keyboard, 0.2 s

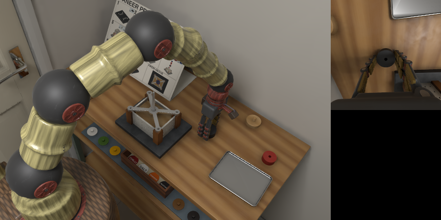R 202 1058 756, 0 100 0, -66 0 -75, 56. Base. Camera 1081, 2 78 62, 100 -3 0

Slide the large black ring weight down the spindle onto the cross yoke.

> r22 w2 x10
